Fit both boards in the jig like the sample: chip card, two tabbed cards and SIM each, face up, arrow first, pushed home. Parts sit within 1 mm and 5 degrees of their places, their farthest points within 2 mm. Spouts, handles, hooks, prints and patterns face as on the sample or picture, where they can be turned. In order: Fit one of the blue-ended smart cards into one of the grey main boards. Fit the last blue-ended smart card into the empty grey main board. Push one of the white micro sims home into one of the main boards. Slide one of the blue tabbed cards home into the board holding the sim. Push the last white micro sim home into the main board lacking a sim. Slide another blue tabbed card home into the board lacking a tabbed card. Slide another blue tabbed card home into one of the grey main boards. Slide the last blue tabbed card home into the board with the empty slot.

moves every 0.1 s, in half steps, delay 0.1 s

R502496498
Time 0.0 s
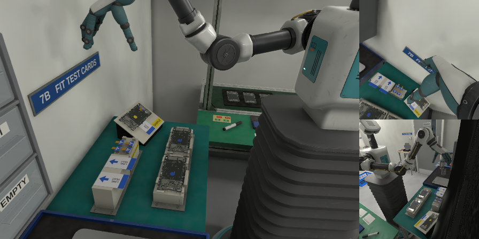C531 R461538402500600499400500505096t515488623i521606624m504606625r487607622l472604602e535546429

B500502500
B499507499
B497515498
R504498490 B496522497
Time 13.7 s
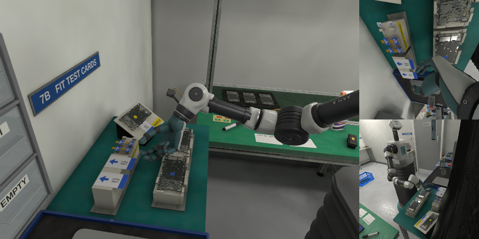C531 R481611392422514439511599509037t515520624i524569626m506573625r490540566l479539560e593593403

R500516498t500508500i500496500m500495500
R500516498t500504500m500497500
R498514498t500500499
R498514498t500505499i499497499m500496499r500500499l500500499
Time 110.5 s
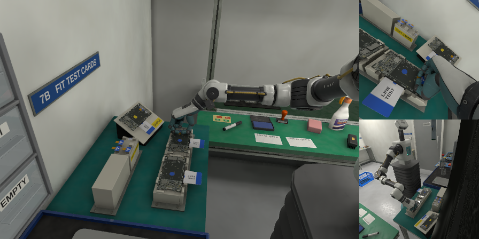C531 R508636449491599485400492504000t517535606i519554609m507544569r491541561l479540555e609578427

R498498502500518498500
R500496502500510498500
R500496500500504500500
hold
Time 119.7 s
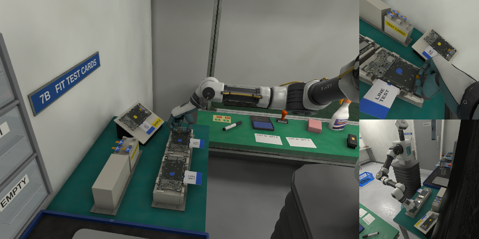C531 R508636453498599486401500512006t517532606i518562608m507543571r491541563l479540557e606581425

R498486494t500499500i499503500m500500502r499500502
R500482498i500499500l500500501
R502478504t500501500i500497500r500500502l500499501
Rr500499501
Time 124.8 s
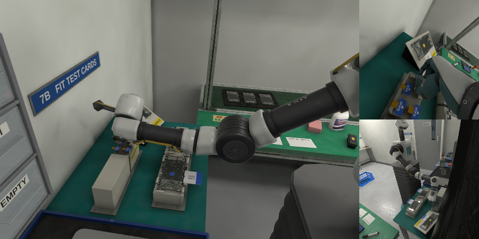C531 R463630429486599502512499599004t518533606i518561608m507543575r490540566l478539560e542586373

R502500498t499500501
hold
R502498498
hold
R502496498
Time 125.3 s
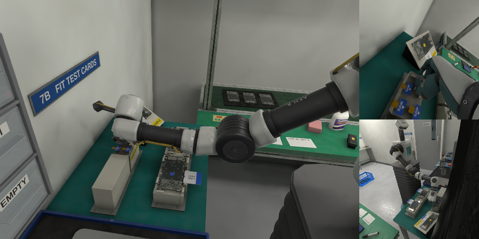C531 R463630429486599502512499599004t518533606i518561608m507543575r490540566l478539560e542586373

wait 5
R502496496500506500500
R502494496500510500500
Rt499501500
hold
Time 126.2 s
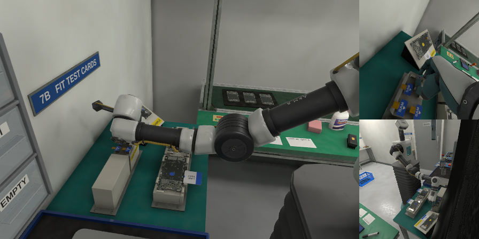C531 R463630429487599503517499599004t517533606i518561608m507543575r490540566l478539560e541585373

hold
R502496498
hold
R502498498
hold
R502498498t500499500
R502496498
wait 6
R502498498t501500500
hold
hold
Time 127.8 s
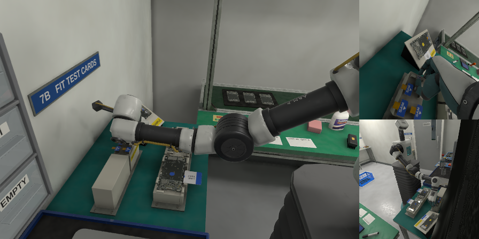C531 R463630429487599503517499599004t518533606i518561608m507543575r490540566l478539560e541584373

Rt500504500i500495500
hold
Rt500504500i501495500
Rt500499500i500499499
Rt500501499i500498498m500500498r500501498l501500498
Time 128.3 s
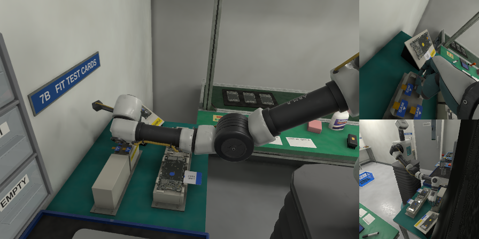C531 R463630429487599503517499599000t518535607i518558609m507543575r490540566l478539560e541584373

Ri500498498m500500497r500500497l501500497
Ri501497499m500500497r500500497
Rm500500497r500500497l500500498
hold
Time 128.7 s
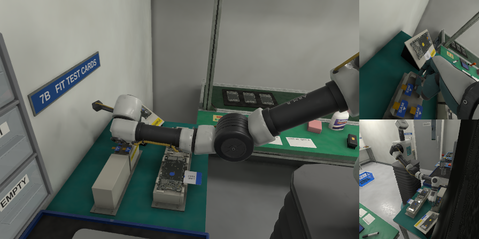C531 R463630429487599503517499599001t518535606i519558608m507543572r490540564l479539557e541584373

Rm500500497r500501498l500501498
hold
hold
R502494496
R502492496
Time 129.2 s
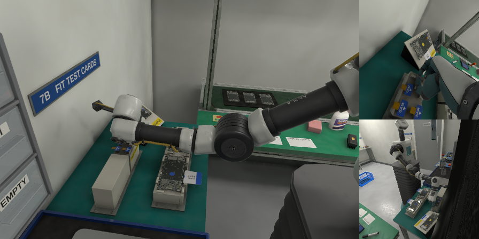C531 R463630429487599503517499599001t518535606i519557608m507543568r490541561l479540555e541584373

R500488498
R500486498t500503499
R502488498
hold
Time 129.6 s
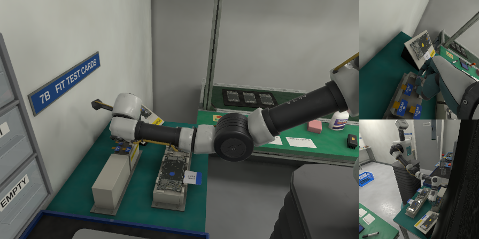C531 R463629429487599503517499599001t518534607i519557608m507543568r490541561l479540555e541584373

hold
hold
R502488498
R500482498
R502476498
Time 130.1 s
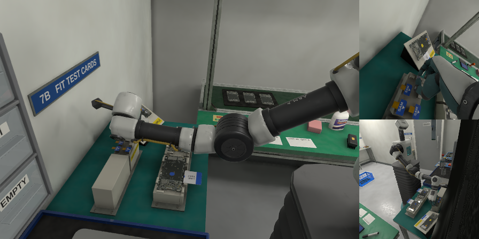C531 R463628429487599503517499599001t518535607i519557608m507543568r490541561l479540555e541584373

R504474496500498500500
R518474489500484502500
R535476481500466500500
R547480478502454500500
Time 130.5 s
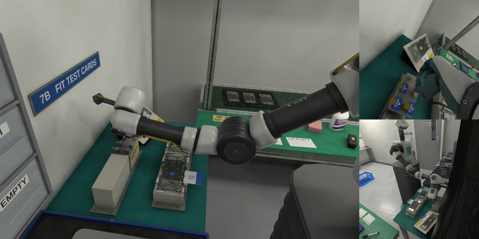C531 R465623427486599502509500600001t518535607i519557608m507543568r490541561l479540555e543587373

R551478474502444500500
R557480470500436500500
R557488468500428500500
R555498468500424500500
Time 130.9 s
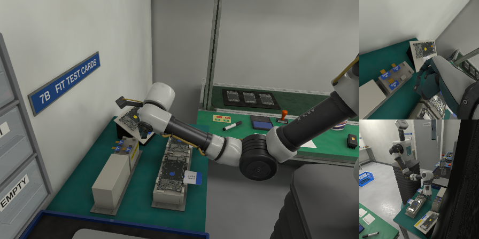C531 R476620422486599496467499594001t518535607i519557608m507543568r490541561l479540555e559600374

R553504468500420500500
R553506470500420500500
R553506470500420500500
R551506470500422500500
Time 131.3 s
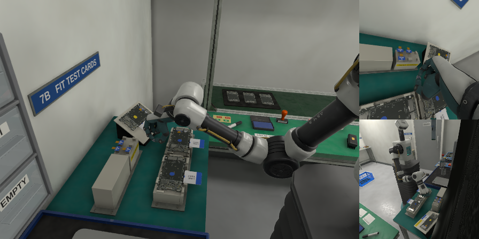C531 R488622415491599490420499561001t518535607i519557608m507543568r490541561l479540555e580607383

R551508468498424500500
R555512468498424500500
R563530464498428500500
R567550460498434500500
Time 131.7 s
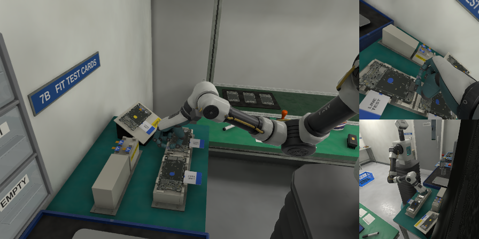C531 R499625409497599487400498509001t518535607i519557608m507543568r490541561l479540555e598603401

R551554470498454500500
R525542485498478500500
R504524496
R498512500500500500500
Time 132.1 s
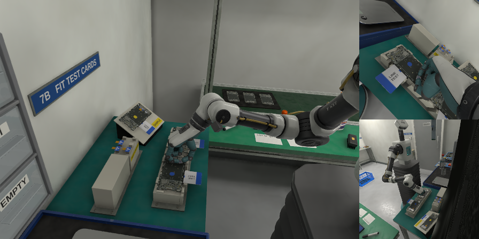C531 R509635403501599486402498481001t518535607i519557608m507543568r490541561l479540555e610598407

R498504500
hold
hold
hold
hold
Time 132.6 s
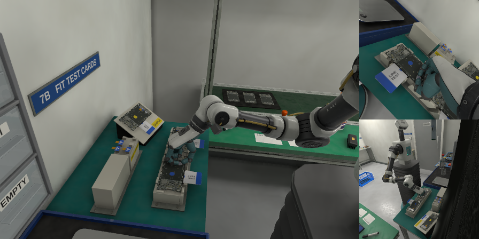C531 R508636404501599486402498481001t518535607i519557608m507543568r490541561l479540555e610599407

hold
R498500498
hold
R498498498
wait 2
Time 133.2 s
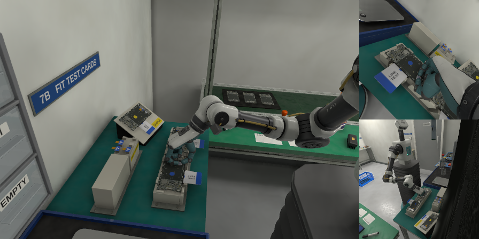C531 R508636404501599486402498482001t518535607i519557608m507543568r490541561l479540555e610599406

Rt501502499i500498499
Rt500501500i500499500
Rt500499500i500501500
Rt500496501i500503500
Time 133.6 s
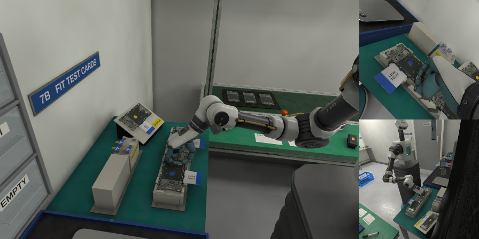C531 R508636404501599486402498482001t518535607i519557608m507543568r490541561l479540555e610599406

Rt500496500i500504500
hold
hold
hold
hold
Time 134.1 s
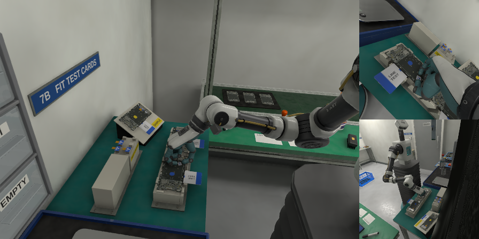C531 R508636404501599486402498482007t518531606i519561608m507543568r490541561l479540555e610599406

R500496496
R500494494
R500494494t500501500i500501500m500500502r500500501l500500501
Ri499501500m500500504r500500502l500500502
Rm500500504
Rm500500503r500500502l500500502
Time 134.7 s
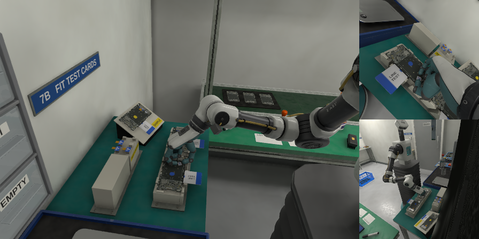C531 R508636403501599486402498482006t518531606i519562608m507543570r490541562l478540556e610599406

Rt500498500i500503499m499500502r500500502
R500496498500496500500r500500502
R500496496500492500500i500502500r500500502l500500501
R500498498
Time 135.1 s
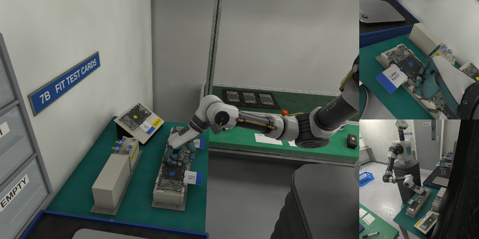C531 R508635403501599486402498480009t518530606i518565608m506543574r490541565l478540558e610599406

R500502498
R500502498l501499501
R500502498
hold
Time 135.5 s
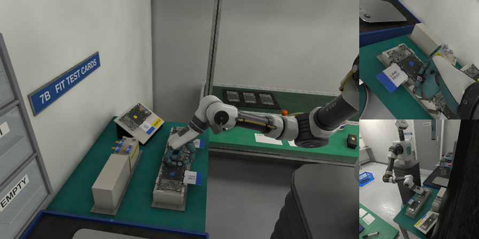C531 R508636403501599486402498478010t518530606i518565608m506543574r490541566l478540559e609599407

hold
hold
hold
Rt500504501i500495500
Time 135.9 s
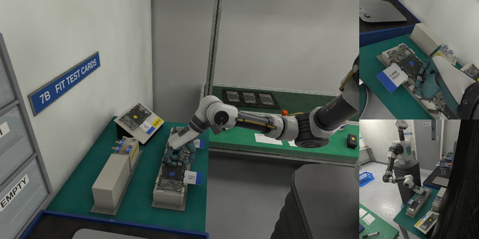C531 R508636403501599486402498478009t518530606i518565608m506543574r490541566l479539560e609599407

hold
Ri500495500
Rt500503500i501494500
Ri501494500
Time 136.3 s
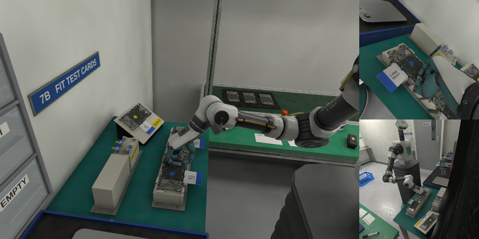C531 R509636403501599486402498478004t518533607i518560608m506543573r490541566l479539560e609599407

Ri501494500
Rt500498499i500499499
Rt500500499i500498498m500500499r500500498l500500498
Rm501500497r500500497
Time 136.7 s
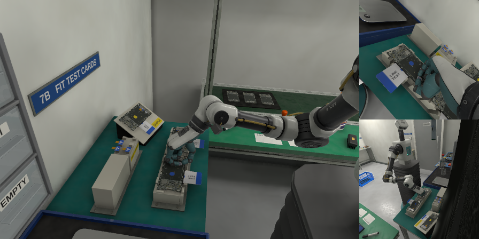C531 R508636403501599486402498478002t518533606i519556608m506543574r490541566l479539560e609599407

Rt500503499i500498499l500500497
Rm500500497r500500497
hold
Rt500502499i501497499m500501498r500501498l500501498
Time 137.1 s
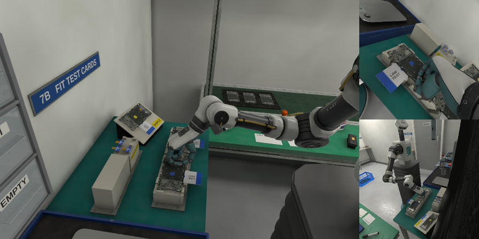C531 R509636403501599486402498478001t518534606i518557608m506543570r490541562l479539556e609599407

R498500498
hold
hold
hold
R498498498510500504500
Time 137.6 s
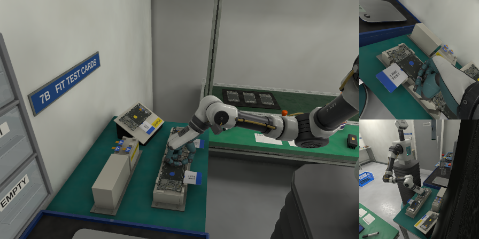C531 R508636403501599486402498478002t518534606i519557608m507544569r490541561l478540555e609599406

R498496500520500509500
R500494502520498509500
R500496502512498506500
R500498502498500502500
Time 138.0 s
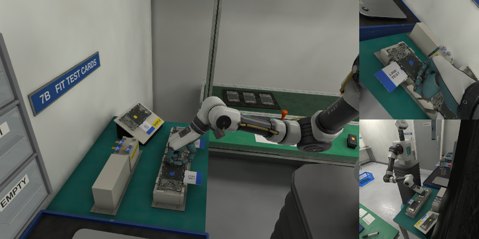C531 R508636404497600496403496477002t518534606i519557608m507544569r490541561l478540555e611601403

R498498502486500500500
R498498502480500495500
R498498502480500495500
R500498502484500495500
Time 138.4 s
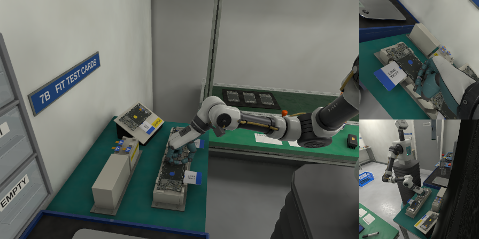C531 R508636405497599489403495477002t518534606i519557608m507544569r490541561l478540555e611598407

R500498502490500498500
R500498502498502498500
R500498500506504494500
R500498498508508492500
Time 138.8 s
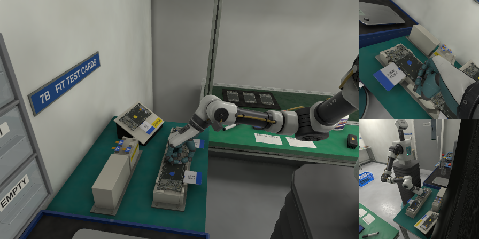C531 R508636405499598482402495478002t518534606i519557608m507544569r490541561l478540555e611596411

R500498496508512494500
R500498498508516496500
R500498498508520496500
R500498498506520498500
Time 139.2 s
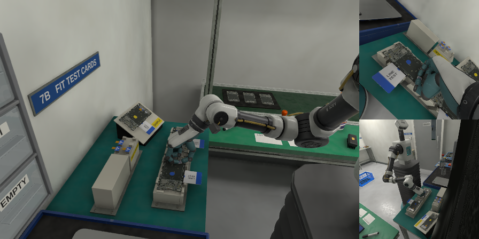C531 R508636405502599487401500486002t518534606i519557608m507544569r490541561l478540555e609599406

R500498500504520500500
R500498500504522500500
R500498500504524500500
R500498498504524502500
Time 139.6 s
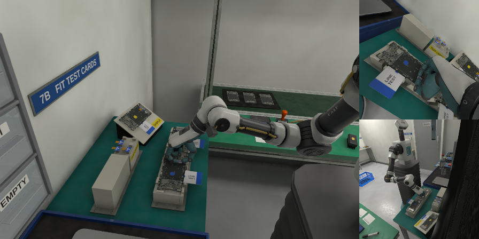C531 R508636406501600490400501502002t518534606i519557608m507544569r490541561l478540555e610603400

R498498500504522504500
R498498500502514504500
hold
hold
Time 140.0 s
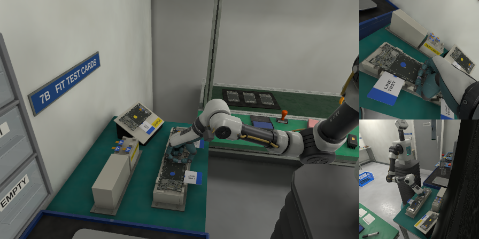C531 R508636406498600492401499517002t518534606i519557608m507544569r490541561l478540555e610606395

hold
Rt500501500i500499500
Rt500499500i500501500
Rt500497501i500503500
